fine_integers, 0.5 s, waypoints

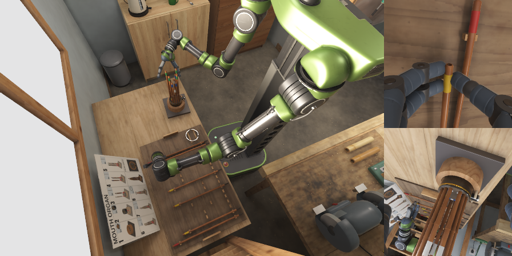R 464 -377 937, 18 66 -73, -90 -18 -39, 126, tips 0 -75 146, 12 74 147, -12 74 147. L 649 139 812, 2 -18 -98, 11 -98 18, 4, tips 0 11 144, 12 -10 146, -12 -10 147. Base. Camera 559 502 1911, -12 -43 -90, -96 28 0
46414,-37713,93671,-19734,13984,3266,12610,0,-7537,14582,1152,7381,14700,-1151,7390,14698,64930,13938,81226,29550,1652,139,357,0,1062,14406,1152,-1016,14616,-1151,-994,14653,0,0,0

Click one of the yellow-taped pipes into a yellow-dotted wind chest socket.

46428,-37709,93657,-19739,13989,3264,12610,0,-7452,14567,1151,7372,14707,-1151,7381,14705,64105,6983,98488,27828,-1068,5592,0,0,-153,13862,1152,-39,14269,-1152,205,14153,-6,-4,1
